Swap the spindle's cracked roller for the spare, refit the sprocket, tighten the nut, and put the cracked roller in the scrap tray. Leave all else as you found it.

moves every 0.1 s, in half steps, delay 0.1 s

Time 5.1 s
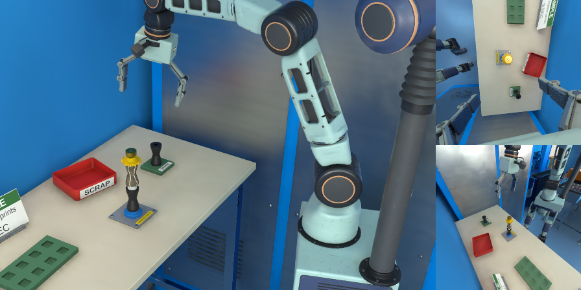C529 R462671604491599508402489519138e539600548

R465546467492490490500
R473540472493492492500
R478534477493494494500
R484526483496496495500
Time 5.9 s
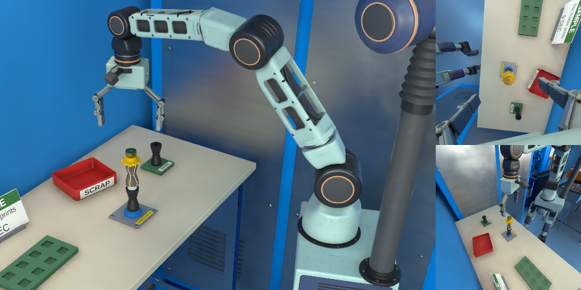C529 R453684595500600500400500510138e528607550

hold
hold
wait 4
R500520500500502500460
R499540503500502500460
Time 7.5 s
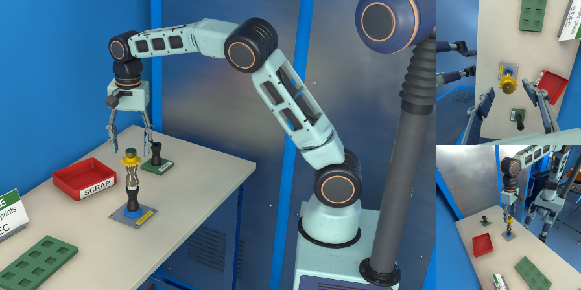C529 R453700595500600500401500511060e525609550

hold
R500498500500500500472
hold
hold
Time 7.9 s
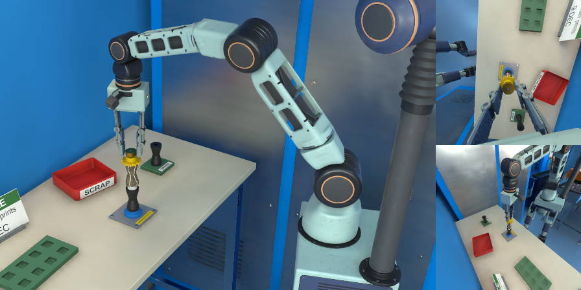C529 R453700595500600499401501511029e525609550

hold
hold
hold
hold
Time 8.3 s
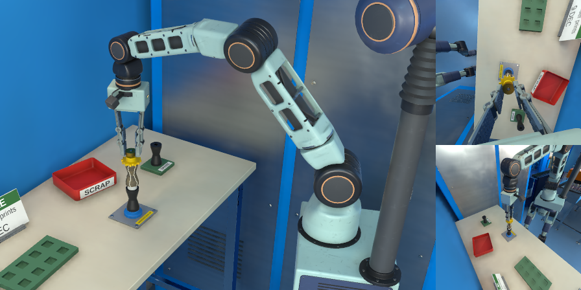C529 R453700595500600499401501511027e525609550

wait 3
R499500503
hold
hold
R498500501501478502500
R498500501501450502500
R499500503500420500500
R499500503500398500500
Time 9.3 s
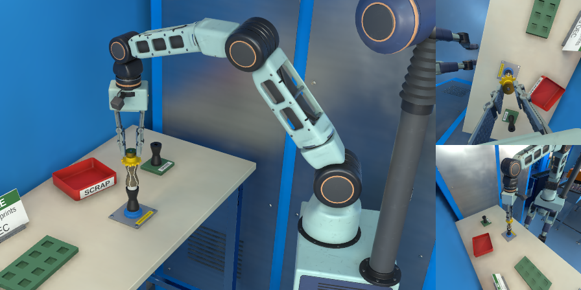C529 R453700595500600500403500477027e526608552

R499500503500392500500
R498500501500388500500
R498500501500390500500
R496500502500392500500
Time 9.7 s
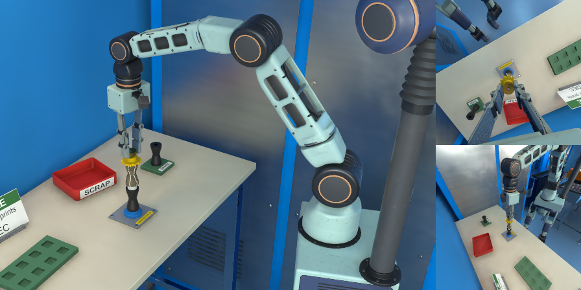C529 R454700595500600500451500413027e528608556

R496500502500392500500
R496500502500392500500
R498500501500390500500
R498500501498390501500
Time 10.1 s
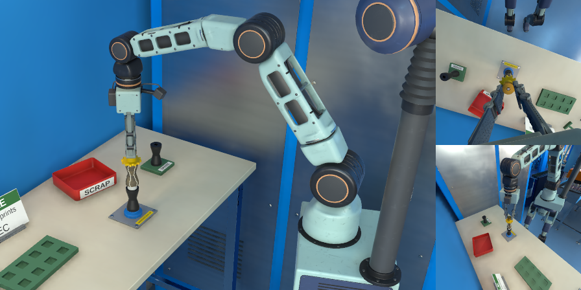C529 R454700595500600500530500405027e530608560

R498500501498390501500
R498500501500392500500
R498500501500390500500
R498500501498388501500
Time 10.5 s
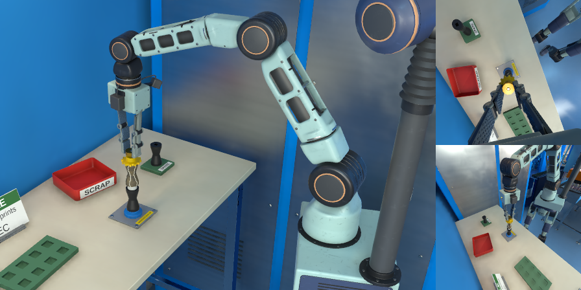C529 R453700596501600500590499457027e532608564

R498500501500388500500
R498500501500388500500
R498500501498390501500
R498500501500396500500
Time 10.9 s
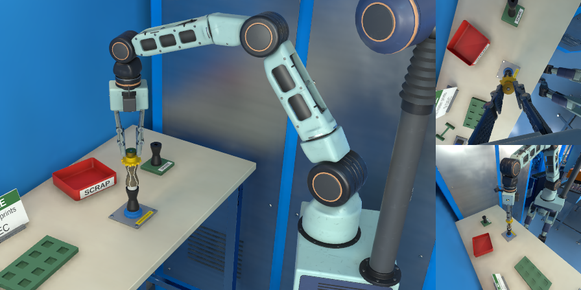C529 R453700596501600499593500538027e534609569

R498500501500436500500
R498500501498478501500
hold
hold
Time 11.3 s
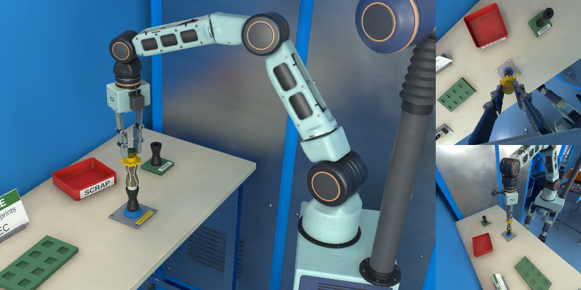C529 R453700596501600499578500563027e534609570

R498500501500506500510
R498500501500516500500
R500500500500552500500
R502500499500590500500
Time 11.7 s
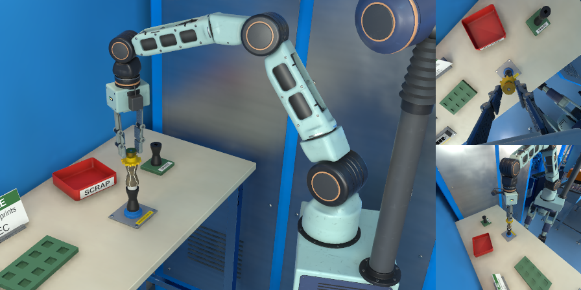C529 R453700596501600499584500555037e534609570

R501500497500608500500
R500502500500610500500
R500500500500610500500
R500500500500610500500
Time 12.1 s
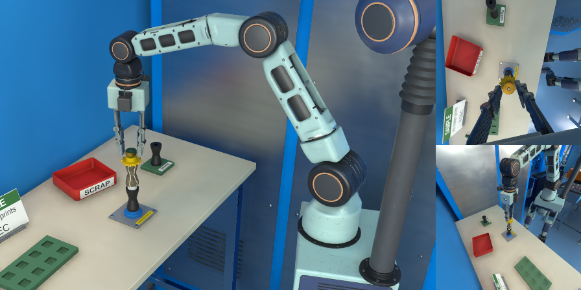C529 R453700596500600499595500469037e532608565

R500500500500610500500
R500500500500610500500
R500500500500612500500
R500500500500610500500
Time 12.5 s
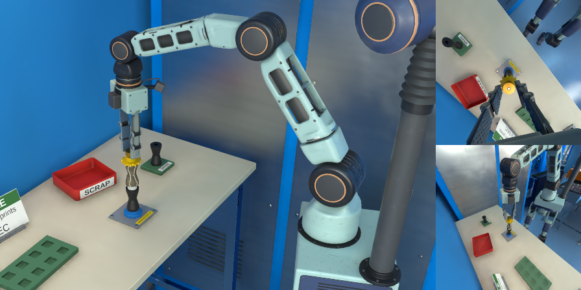C529 R453700596500600499540500408037e531608561

R500500500499610498500
R500500500499610498500
R500500500500608500500
R500500500500610500500
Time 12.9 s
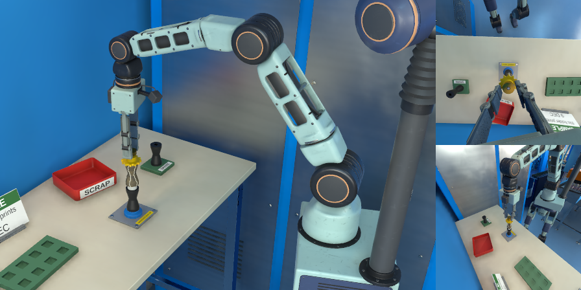C529 R453700596500600499460499408037e529608557

R500498500500612500500
R499500498500610500500
R499500498500610500500
R500500500500610500500
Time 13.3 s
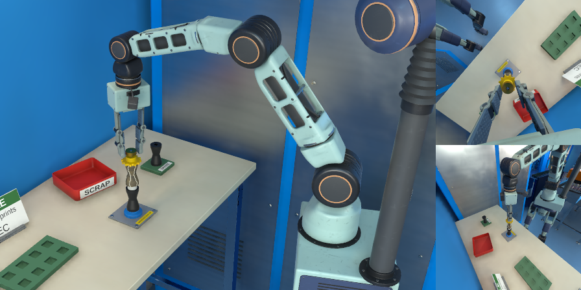C529 R453700595500600499405500469037e527608553

R500500500500608500500
R500502500500610500500
R500500500500610500500
R500500500500610500500
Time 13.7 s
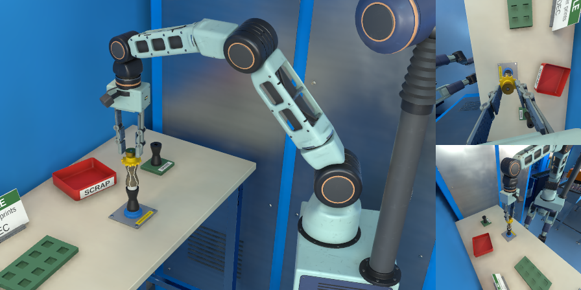C529 R453700596500600500413500549037e524609549

R500500500500610500500
R500500500500610500500
R500500500500608500500
R500500500500602500487
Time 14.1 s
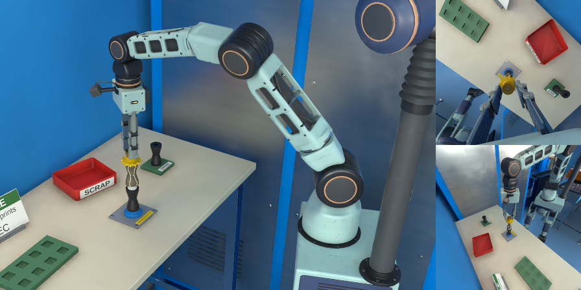C529 R453700596500600500478500598037e522611544

R500500500500568500500
R500500500500530500500
R500500500500486500500
R500500500500454500500
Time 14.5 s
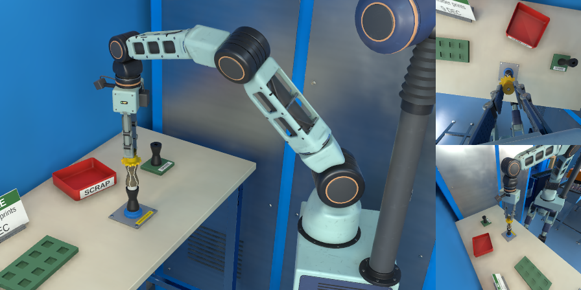C529 R453700596500600500504500600027e521612543

R500500500500424500500
R501500502500404500495
R501500502500396500500
R501500502500394500500
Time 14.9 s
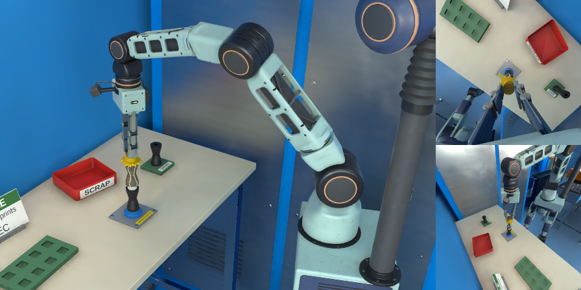C529 R453700595500600499450501586027e522610546

R501500502500392500500
R499500503500392500500
R499500503500394500500
R499500503500394500500
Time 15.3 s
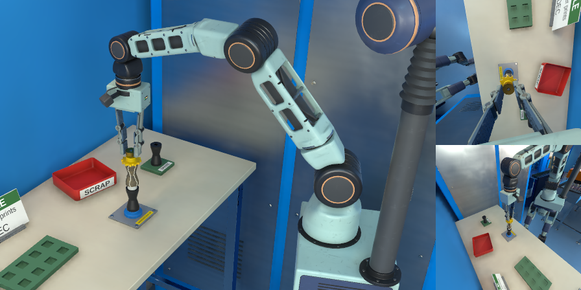C529 R453699595500600499401500512027e526609551

R499500503500394500500
R497500503501394502500
R497500503501392502500
R497500503500392500500
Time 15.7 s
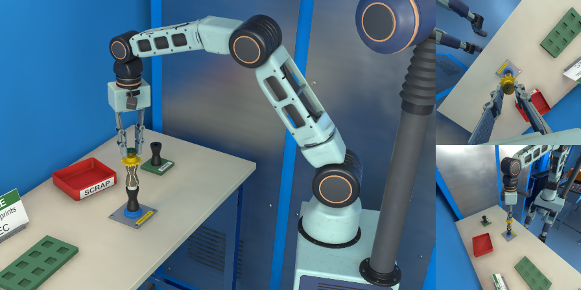C529 R454699595500600499423500436027e528608555

R497500503501394502500
R497500503501392502500
R494500502501394502500
R494500502501392502500
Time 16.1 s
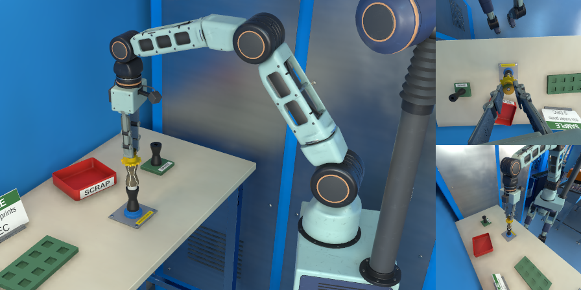C529 R454699595501600499493499400027e530608559

R496500502501392502500
R496500502500392500500
R496500500500394500500
R496500500499392503500
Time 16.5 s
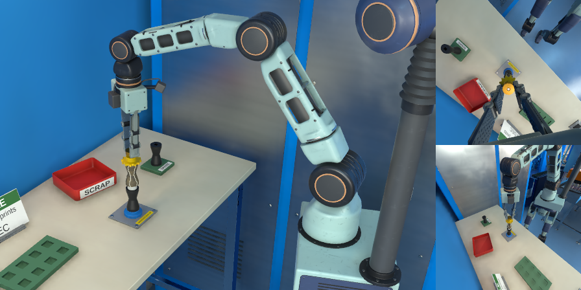C529 R454699596501600500568499427027e531608563

R496500500498394501500
R497500499498392501500
R497500499498390501500
R497500499498392501500
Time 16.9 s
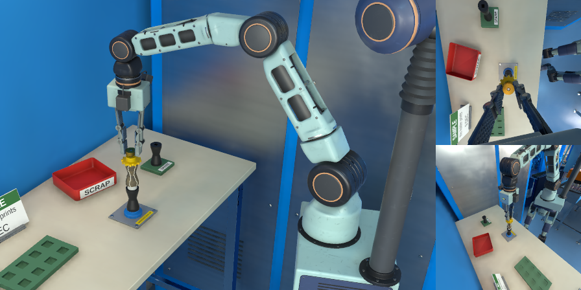C529 R453699596501600499600499499027e533608567

R499500498498392501500
R499500498500400500500
R499500498500436500500
hold
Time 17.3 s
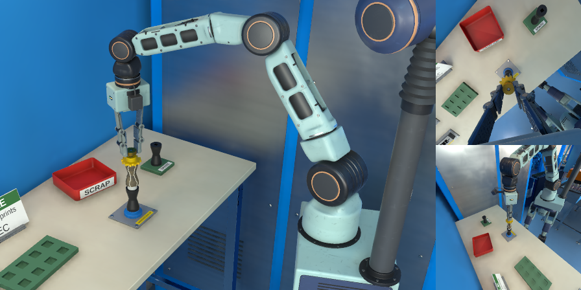C529 R453699596501600500579499562027e534609571

hold
R500502500498500501500
hold
hold
